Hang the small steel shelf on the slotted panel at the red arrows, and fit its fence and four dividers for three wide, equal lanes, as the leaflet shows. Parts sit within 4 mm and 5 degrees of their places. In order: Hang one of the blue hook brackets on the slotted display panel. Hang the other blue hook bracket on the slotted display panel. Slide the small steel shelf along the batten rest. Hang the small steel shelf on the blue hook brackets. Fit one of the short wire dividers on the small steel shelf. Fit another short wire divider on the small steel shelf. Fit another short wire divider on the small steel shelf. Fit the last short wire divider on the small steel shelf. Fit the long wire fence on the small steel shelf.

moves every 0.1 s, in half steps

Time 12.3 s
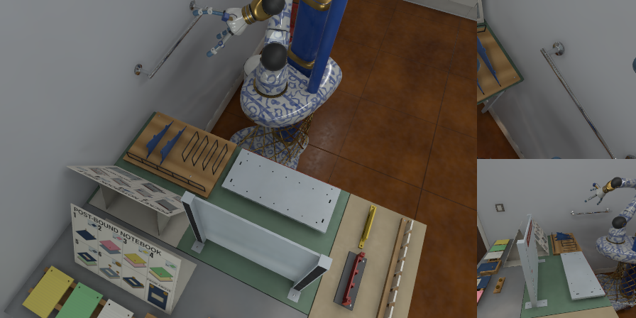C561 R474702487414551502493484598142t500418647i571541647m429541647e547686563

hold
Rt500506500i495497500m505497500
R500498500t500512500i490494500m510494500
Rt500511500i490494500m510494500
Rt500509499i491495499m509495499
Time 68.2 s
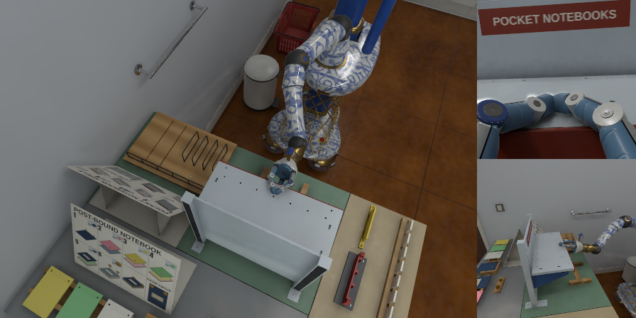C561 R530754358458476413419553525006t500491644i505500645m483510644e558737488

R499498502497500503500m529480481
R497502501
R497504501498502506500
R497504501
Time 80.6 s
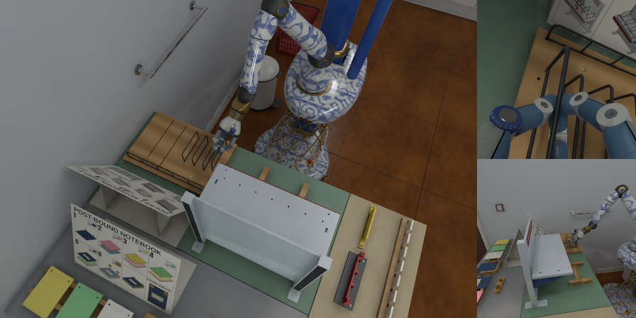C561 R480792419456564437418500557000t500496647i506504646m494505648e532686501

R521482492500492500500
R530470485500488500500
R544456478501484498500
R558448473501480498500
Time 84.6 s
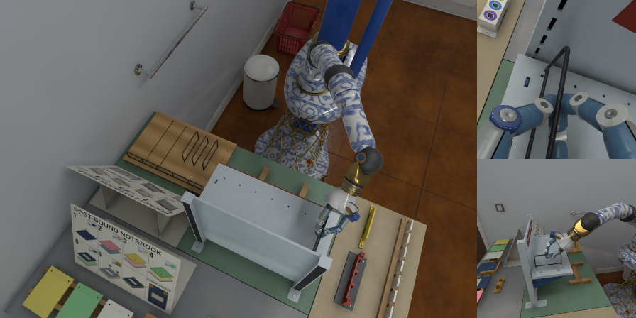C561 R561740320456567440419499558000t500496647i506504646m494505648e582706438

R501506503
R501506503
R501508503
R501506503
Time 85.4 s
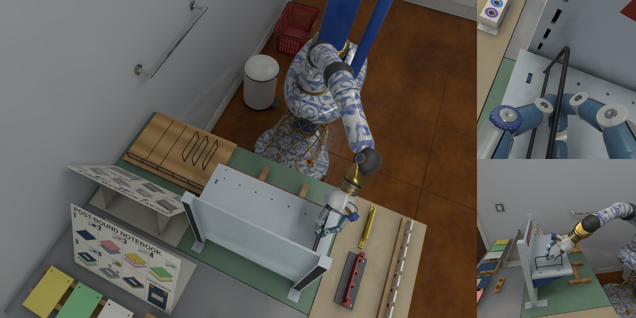C561 R561742320457567440418499558000t500496647i506504646m494505648e582704439

hold
R500504500
R500508500
R500514500
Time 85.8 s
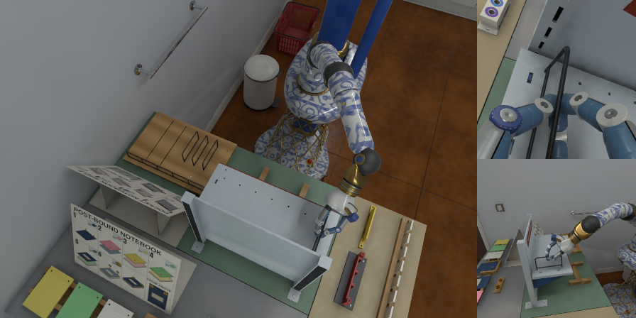C561 R561743320457567440418499558000t500496647i506504646m494505648e582704439

R499518502
R499516502
R500510500
R502506501
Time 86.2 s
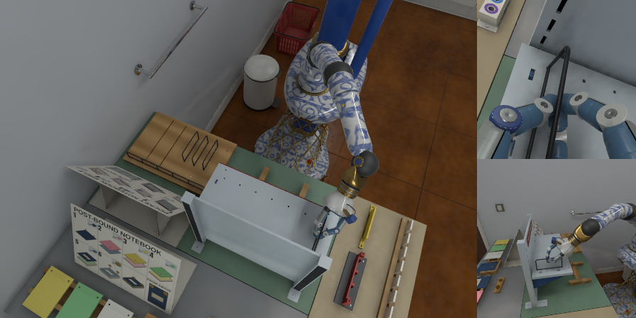C561 R561746320457567440418499558000t500496648i506504646m494505648e582704439

hold
Rt500510494i490493493m513491491
Ri490493494
R500500500500502500500i489493493m514490491
Rt500512493i487492492m516489490
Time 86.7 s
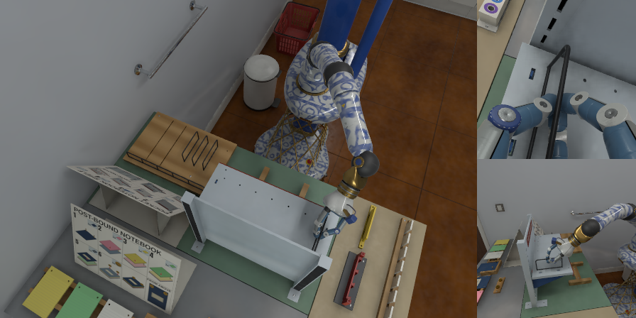C561 R562747320456567440419499558000t500495647i506504646m494505648e582704439

hold
Rt500503496i495496495m507494493
Rt500487499i509505499m491504498
Rt500480499i519511500m480511499
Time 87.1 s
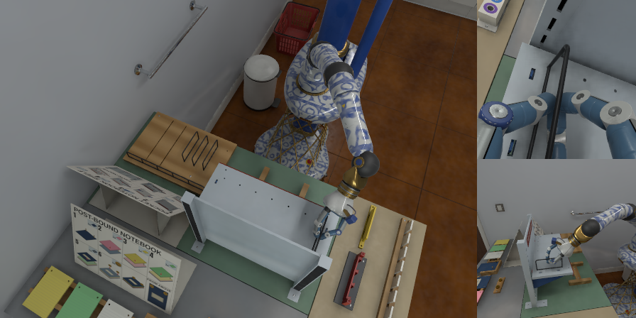C561 R562747320456567440419499558006t500488646i510505645m491505645e582705439

Ri518511502m480511501
Rt500486500m486508501
hold
hold
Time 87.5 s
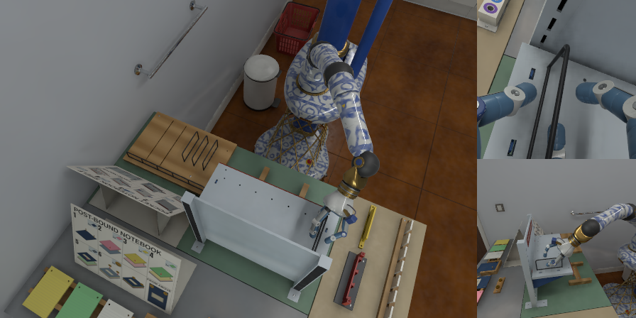C561 R562747320456567440419499558043t500470646i525514647m474515647e582705439

R499496502i501501500
R500476504
R500454511500498500500
R485446530500496500500e477456534
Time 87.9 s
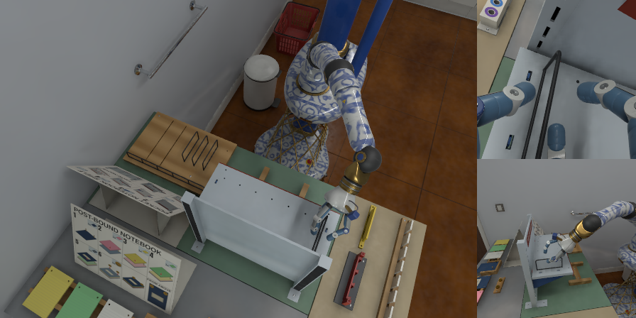C561 R562742321457567440418499558044t500470646i526515647m474515647e582703440

R464452552500496500500e463432556
R446474570500494500500e457422575
R435502581501494498500
R430514585501494498500
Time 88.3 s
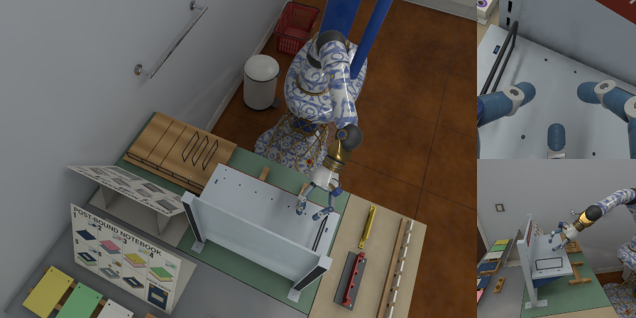C561 R549737337459566437416499554045t500470646i526515647m474515647e573687455

R428514586501494498500
R429514585501494498500
R429516585500494500500
R429516585500494500500
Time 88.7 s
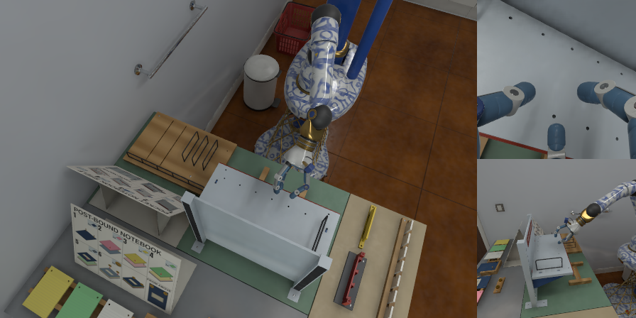C561 R534740355462565434413500550045t500470646i526515647m474515647e569676472

R431514584503494499500
R429514583503496499500
R429516583500498500500
R431518584
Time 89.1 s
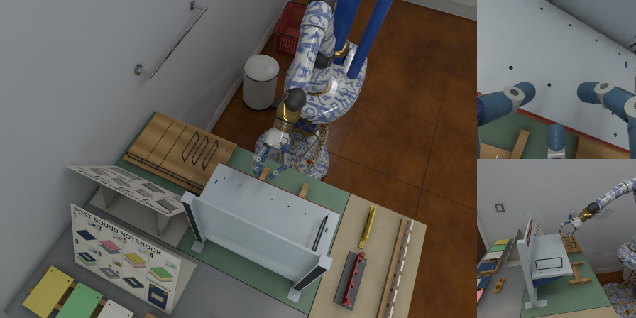C561 R519743373464565433412500547045t500470646i526515647m474515647e567671485

R432522582
R434532578
R434542576500502500500
R438552573500504500500
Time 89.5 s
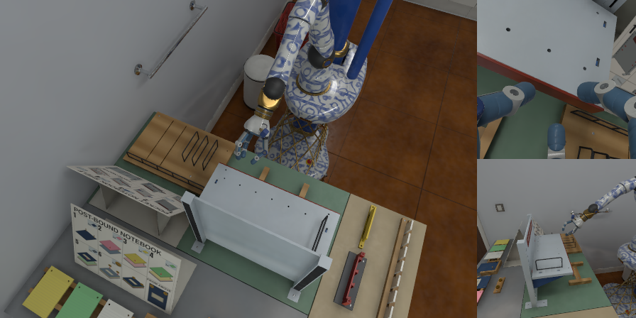C561 R505751390463565433412500548045t500470646i526515647m474515647e562670494

R443560571501506498500
R447564568500506500500
R447568567500506500500
R447568567500508500500e471512496
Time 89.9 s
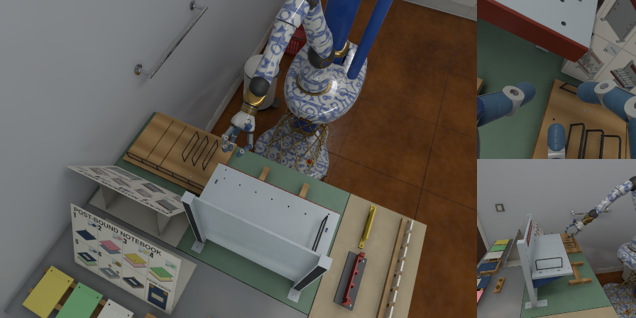C561 R493765405461565435414500552045t500470646i526515647m474515647e555672497

R447568568500508500500e470514494
R447566567500508500500
R445566568500508500500
R447564567
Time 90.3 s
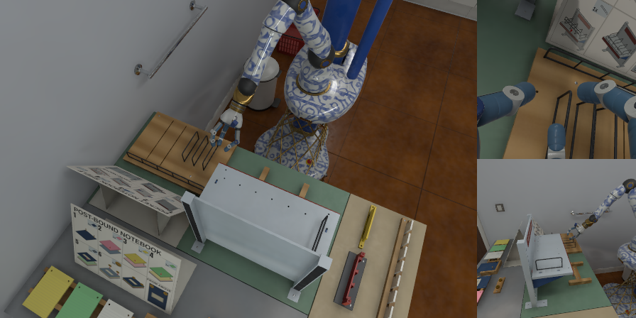C561 R482778418458565436417500556045t500470646i526515647m474515647e546677497

R452560562500504500500
R462548549500504500500
R474534535
R488518519
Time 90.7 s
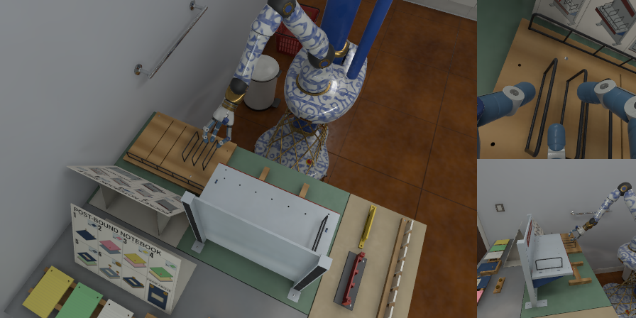C561 R474788428456564437418501557045t500470646i526515647m474515647e537682500

R495506507
hold
hold
R496516494t500502500i498498500m503499500
R491536490t500504500i496497500m505497500
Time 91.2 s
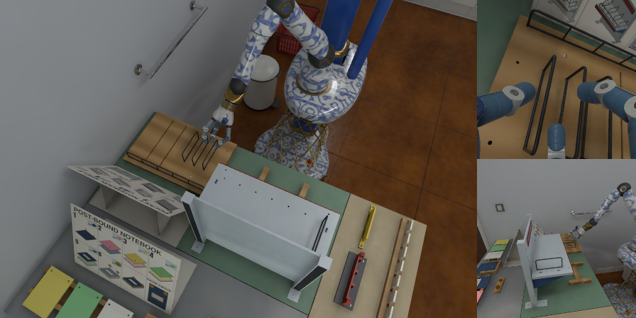C561 R473790429456565437418500557044t500470646i526515647m474515647e535684500

R487548486t500504500
R488552486t500504500i495498500m505497500
R490546487t500504500i495498500m505497500
R491538490t500504500i495498500m505497500
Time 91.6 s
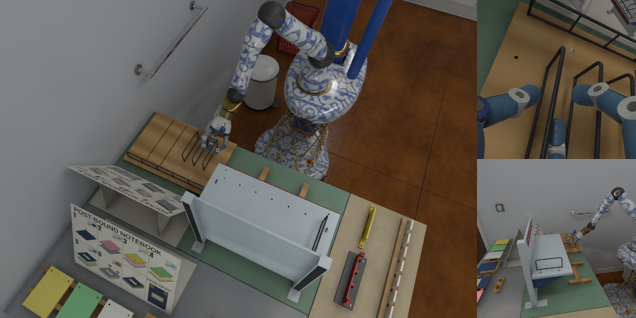C561 R470801426457565437418501557031t500475646i520512647m480511647e528691495

R494520493t500504500i496497500m505497500
Rt500504500i496497500m505497500
Rt500504500i496497500m505497500
Rt500504500i495497500m505497500
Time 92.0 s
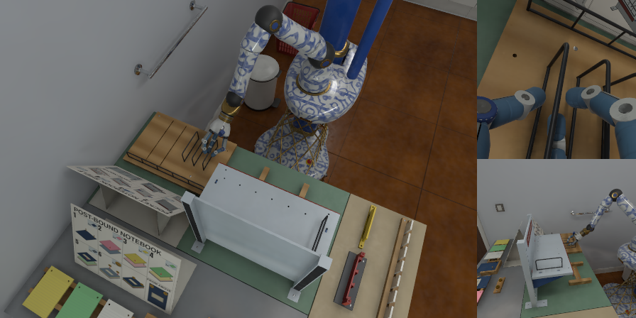C561 R470804425456564437418501558020t500480646i515509647m486508647e526693493

Rt500504501i495497500m505497500
Rt500504501i495497500m505497500
Rt500505500i495497500m505497500
Rt500506500i495497500m505497500
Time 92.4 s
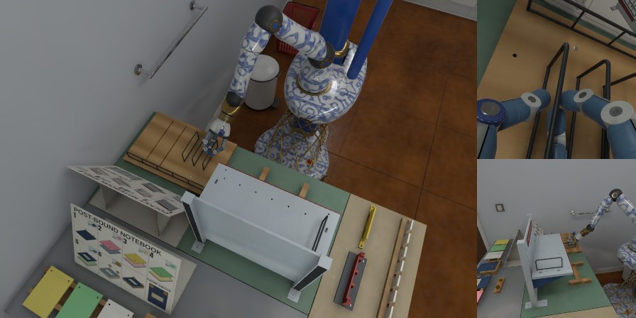C561 R470804425456564437418500558007t500486647i510505647m492505647e526693493

Rt500506499i495497499m505497499
Rt500506499i495497499
Rt500506500
R500494500
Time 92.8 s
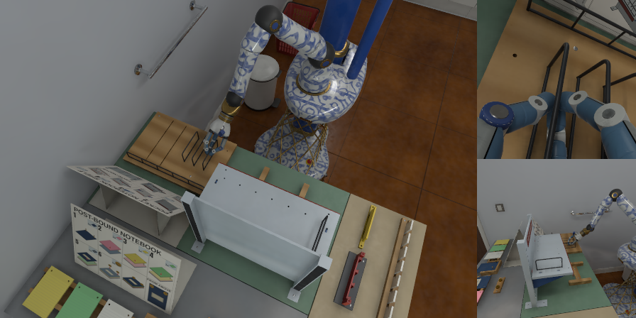C561 R470804425456564437418500558000t500491647i507504648m494503648e526693493

R500474500t500504498i494497497m507496497
R500456500t500505497i492496496m507496496
R500448500i492495496m509495496
R500454500t500508496i488493493m513493493
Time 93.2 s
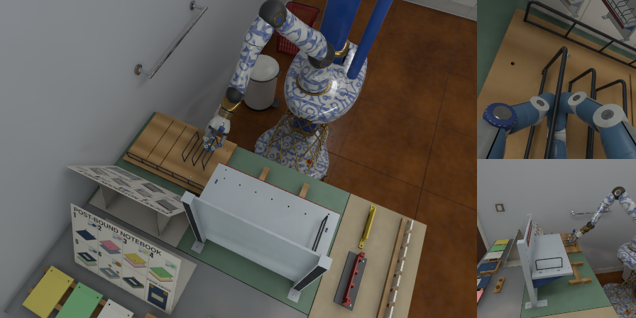C561 R470796425456564437418500558000t500492647i506503648m494503648e530688496

R500472500t500510494i485492491m515491491
Rt500511493i484492490m516491489
Rt500512493i483491489m518490488
R500500500
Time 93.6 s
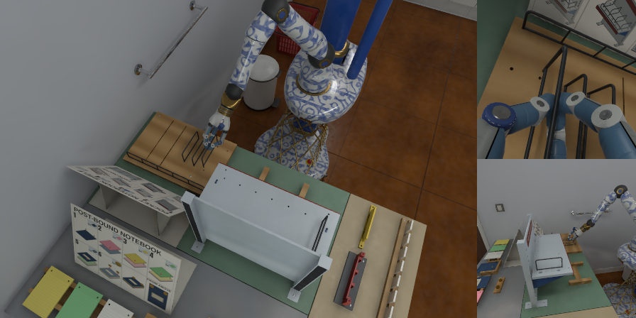C561 R470792425456565437418500558000t500493646i505502647m495503648e532687498

R502498501
R505496498
R509490495
R519478491
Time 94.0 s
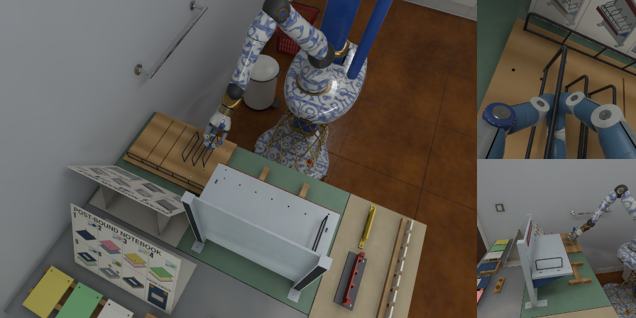C561 R470792425456565437418500558000t500493646i505502647m494503648e533686498

R530466485
R544454478500502500500
R553442473
R561434470
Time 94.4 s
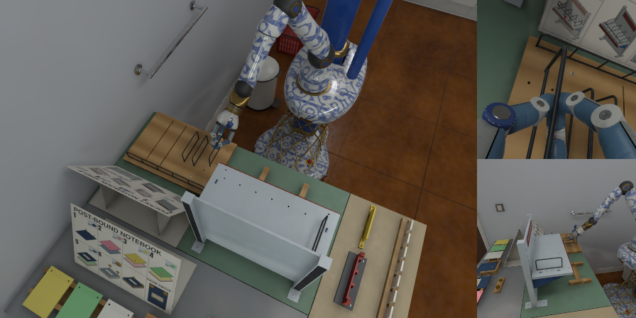C561 R479782420456564438419500558000t500493646i505502647m494503648e543678496

R566430468
R569426467
R569426467
R569426467500500500500
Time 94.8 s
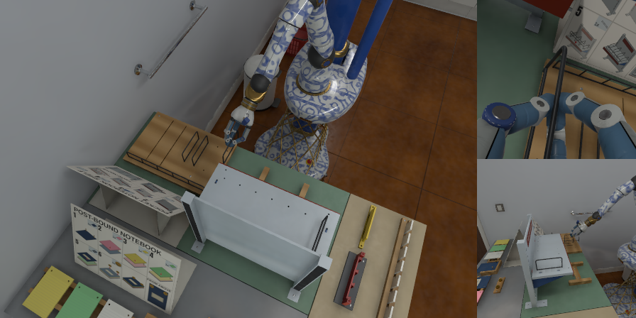C561 R494766413455564438419500558000t500493646i505502647m494503648e561670497

R567426466500502500500
R565430465
R563434466
R557440464
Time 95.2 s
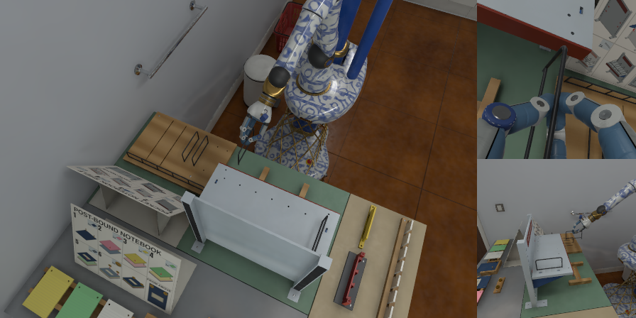C561 R508751406455564438419500559000t500493646i505502647m494503648e577666500

R553444462
R551450452
R550456439
R546466424e498504469
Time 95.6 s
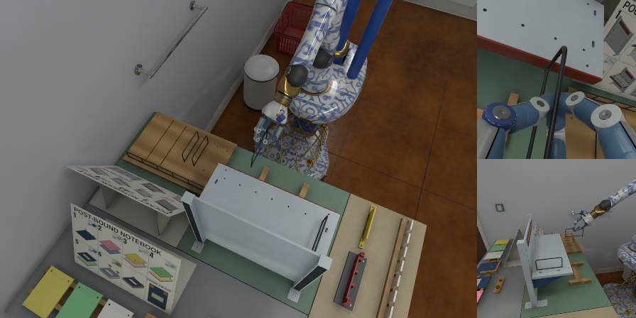C561 R520740396455564438419500559000t500493646i505502647m494503648e581665501

R538478412e489510450
R533488399
R523496397
R521502396
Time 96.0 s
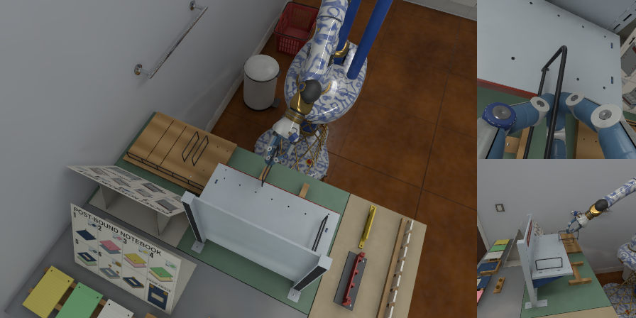C561 R526737376455565439420500560000t500493646i505502647m494503648e578669487

R521504396
R521506396
R518506397
R517506401
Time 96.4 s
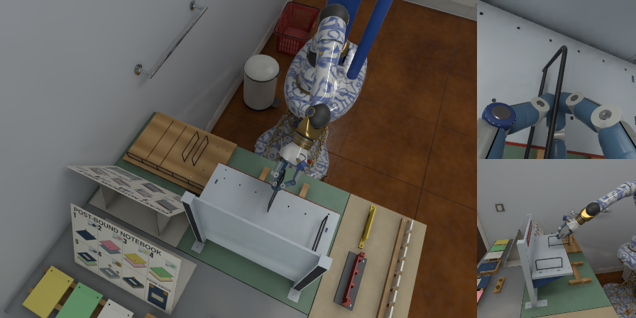C561 R531738353455565439420500560000t500493646i505502647m494503648e575677469

R517506409
R515504424
R510502441
R507502459
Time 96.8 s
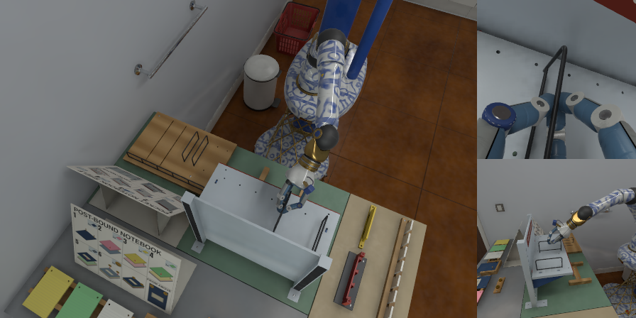C561 R534739337455565439420500560000t500493646i505502647m494503648e573687455

R504500476
R503498488
hold
hold
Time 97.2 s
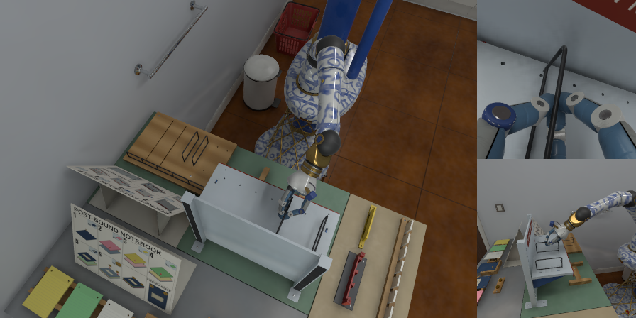C561 R534739333455565438420500559000t500493646i505502647m494503648e573690452

hold
R500500500
R500502500
R499504502
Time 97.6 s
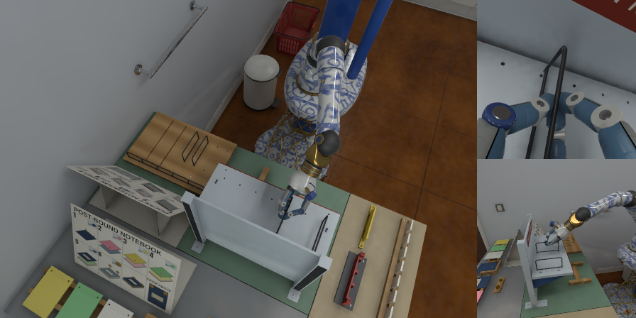C561 R534740333455564438420500559000t500493646i505502647m494503648e573690452

R499506502
R499508502
R499508502
R499504502
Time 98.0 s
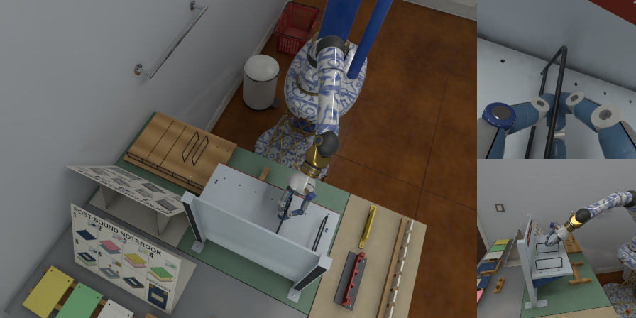C561 R534741334455564438419500559000t500493646i505502647m494503648e574690452

hold
R500500500
hold
hold
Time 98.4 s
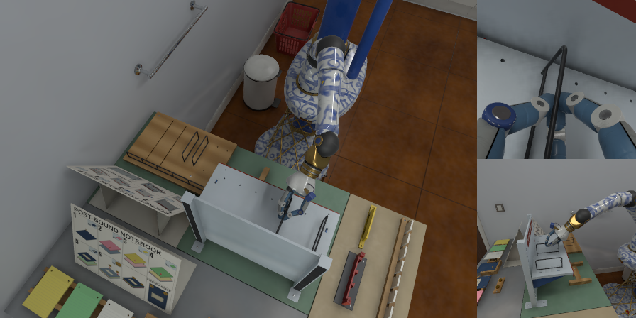C561 R534742334455564438419500559000t500493646i505502647m494503648e574690452

hold
hold
hold
hold
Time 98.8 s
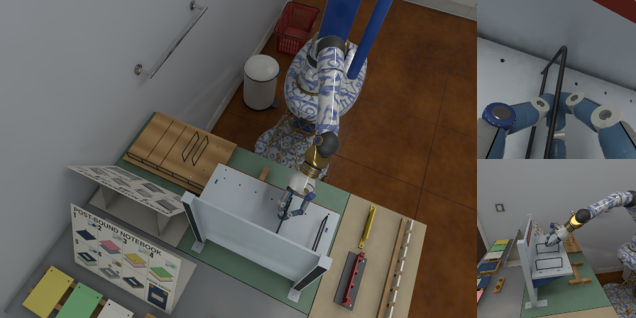C561 R534742334455564438419500559000t500493646i505502647m494503648e574690452

hold
hold
hold
hold
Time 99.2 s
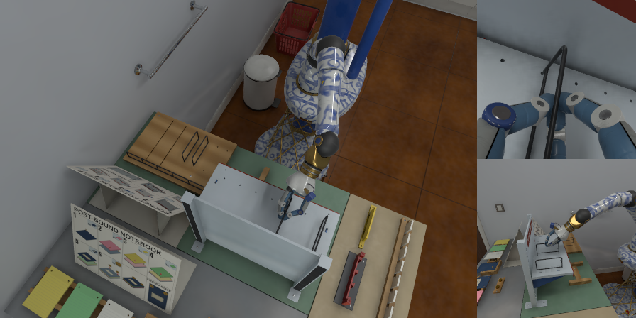C561 R534742334455564438419500559000t500493646i505502647m494503648e574690452

R499502502500498500500
R499506502
R500510500
R502514501
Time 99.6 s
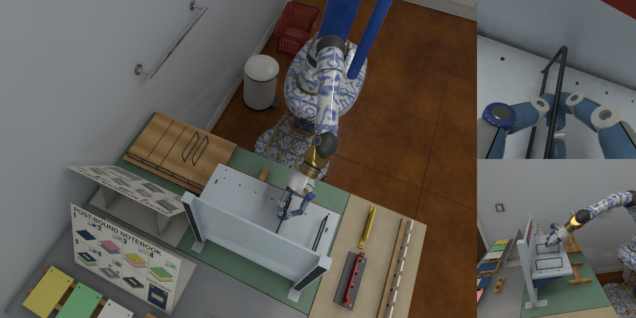C561 R534743334455564438419500559000t500493646i505502647m494503648e573690452

R502514501
R499512502
R500512500
R500508500
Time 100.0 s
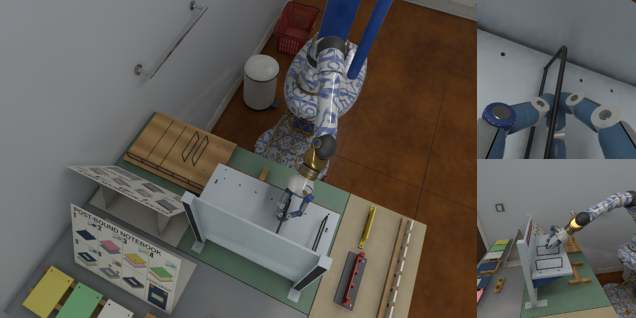C561 R534746334455564438419500559000t500493646i505502647m494503648e574690452

R500504500
Rm516491489
Rt500512494
hold
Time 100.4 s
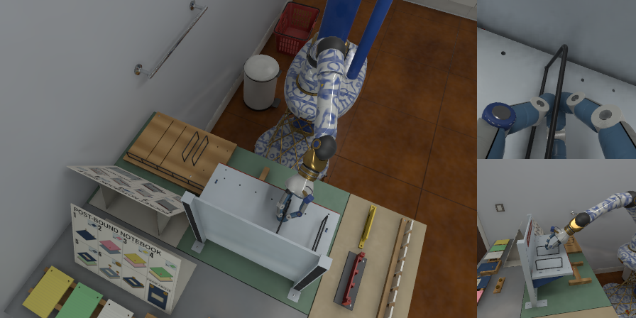C561 R534747334455564438419500559000t500493647i506502648m495503648e574690452

hold
Ri484492489
Rt500504496i492497493m507496493
Rt500488499i508506498m492505498
Rt500484499i519512499m481512499
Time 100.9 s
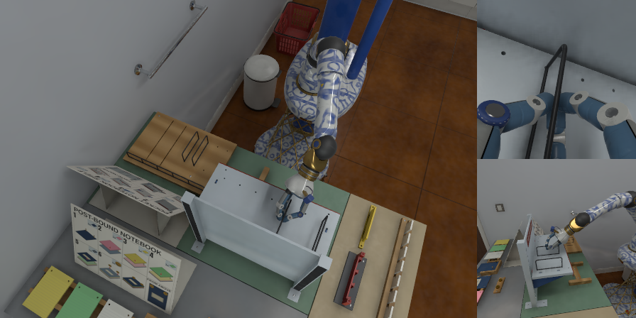C561 R534747334455564438419500559006t500487645i509505645m491504645e574690452

Rt500480501i519512501m480512501
Rt500486501
hold
Rm498501500
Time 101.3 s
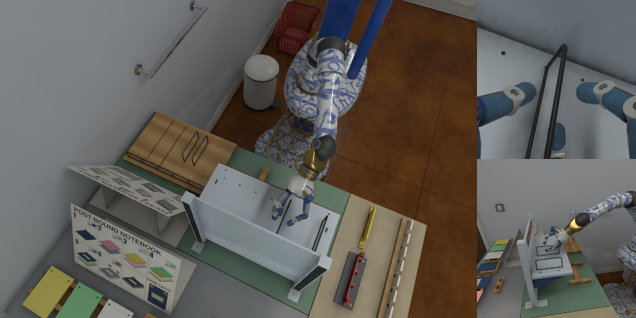C561 R534747334455564438419500559044t500470647i525515647m474515647e574690452

R501496503
R502476505
R500456511
R487448529e486472533
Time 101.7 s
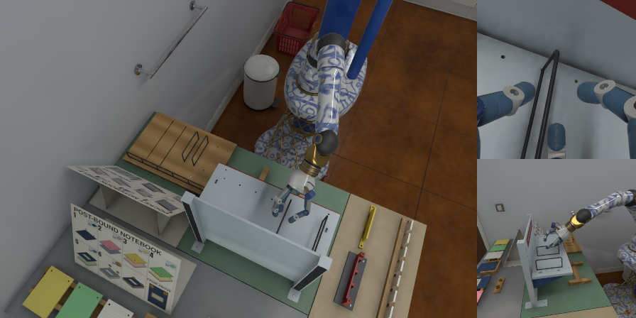C561 R534740336455564438419500558044t500469647i526515647m474515647e574688453

R471452553
R452476571
R441502581
R436514583
